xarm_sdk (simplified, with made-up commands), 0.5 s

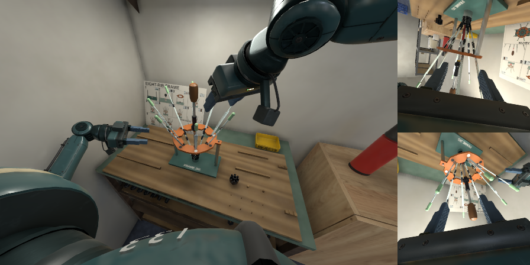R 416 75 1182, 45 43 -79, -69 72 0, 62. L 428 372 977, 47 -85 -25, 87 49 1, 62. Base. Head 19 40. Camera 110 28 1342, 72 25 -64, 33 -95 0
right.set_servo_cartesian([415.7, 75.1, 1181.7, -180.0, 38.2, -136.1])
right.set_gripper_position(483)
left.set_servo_cartesian([428.2, 372.5, 976.6, 177.1, 75.6, 116.2])
left.set_gripper_position(476)
base.move(0.0, 0.0, 0.0)
head.move(19.0, 40.0)

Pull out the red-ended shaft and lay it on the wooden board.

right.set_servo_cartesian([458.1, 120.3, 1159.6, -179.6, 46.9, -135.7])
right.set_gripper_position(266)
left.set_servo_cartesian([452.8, 354.4, 987.8, 2.7, 65.7, -63.1])
left.set_gripper_position(275)
base.move(-0.1, 0.1, 0.0)
